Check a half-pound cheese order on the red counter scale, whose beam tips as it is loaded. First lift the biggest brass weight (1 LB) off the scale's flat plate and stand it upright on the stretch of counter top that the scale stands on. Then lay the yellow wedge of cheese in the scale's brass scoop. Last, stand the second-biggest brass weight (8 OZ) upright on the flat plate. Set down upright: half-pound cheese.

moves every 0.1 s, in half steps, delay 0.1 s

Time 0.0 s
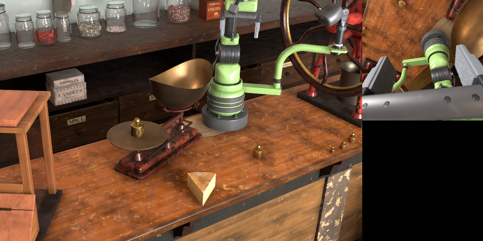C527 R546616634500600500401500516094

hold
R488506493499504502500
R471516482497510503500
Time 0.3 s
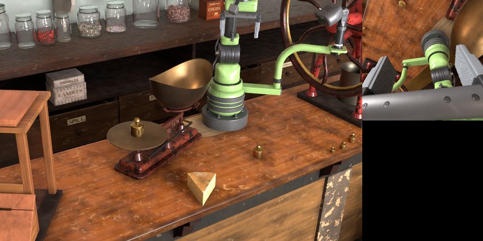C527 R546616634500600500401500516094

R444532467493520506500
R420544451491530507472
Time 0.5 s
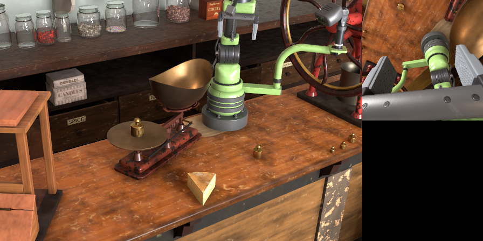C527 R543618632499600499402499519094

R404552443487538510500
R393556438487540510500
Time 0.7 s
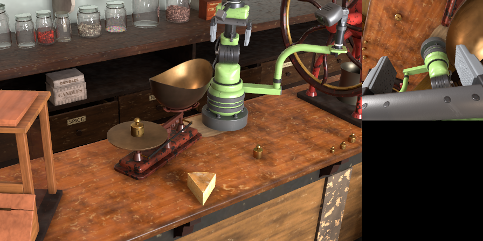C527 R536622628497600496404498528094

R389558437487542512500
R388558436487542512500
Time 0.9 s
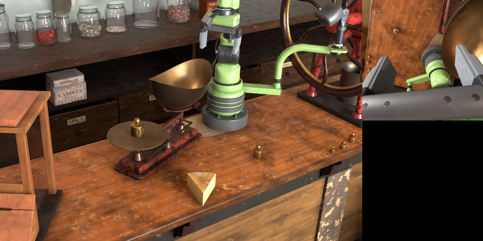C527 R528627623493600493408496539094

R388560436486542514500
R387560438486542514500
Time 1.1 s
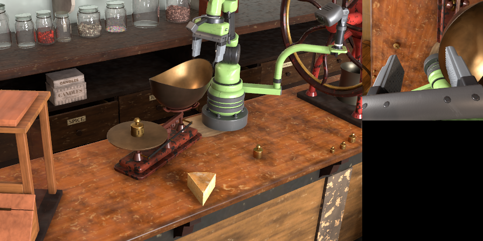C527 R518631617489599491414495550066

R387562443486542514500
R388564445487542512500
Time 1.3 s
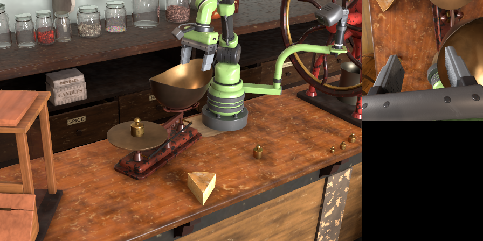C527 R509637612485598489421494560066

R388570451487542512500
R390576458487542512500
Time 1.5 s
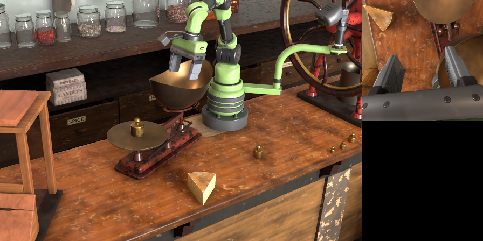C527 R500642608480597488429494570066

R392582468486542514500
R395588478486542514500
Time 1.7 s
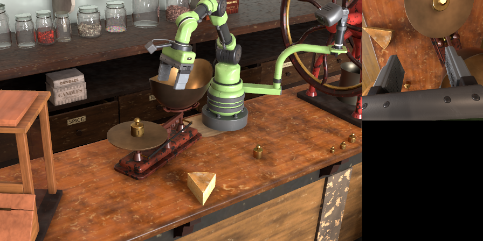C527 R491648604476596487438495578066

R400594491486542514500
R408598500487542512500
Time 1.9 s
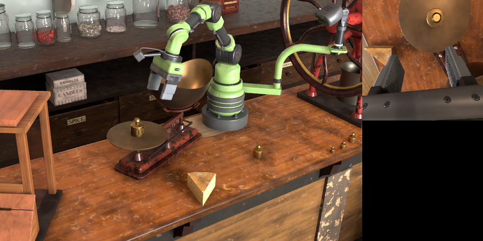C527 R482656602470595487448496585066

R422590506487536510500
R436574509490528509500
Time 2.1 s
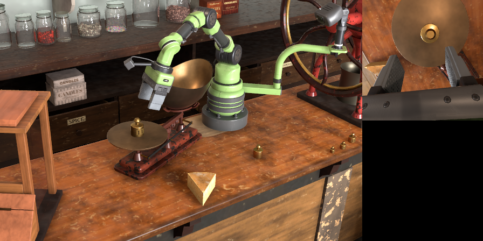C527 R475664603466593487459497591066

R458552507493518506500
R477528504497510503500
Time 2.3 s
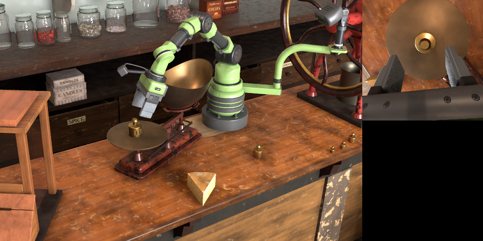C527 R469670603463592487466499594066

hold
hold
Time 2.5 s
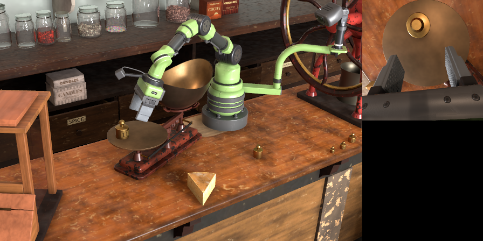C527 R468672604462592487468500595066

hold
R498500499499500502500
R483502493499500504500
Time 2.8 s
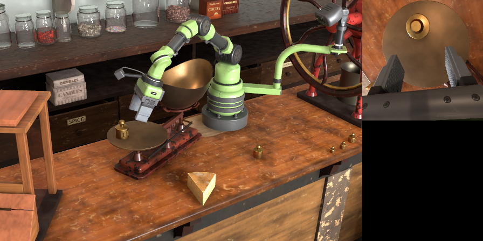C527 R467672604462592487469500595066

R467508487498500506500
R447522481496500509500
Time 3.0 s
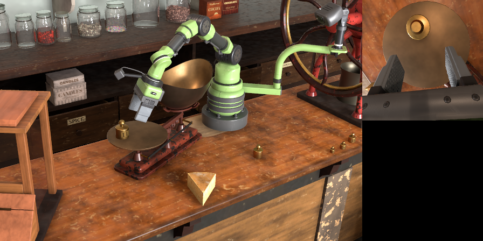C527 R467672603461591487469500595066

R437538479497500512500
R443552482
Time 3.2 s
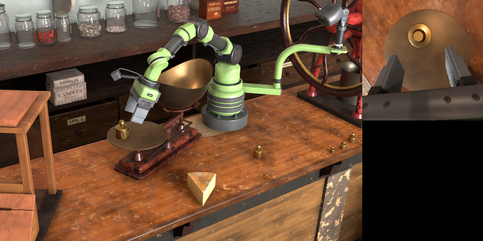C527 R463674602459590486469500595066

R460560486
R478554491
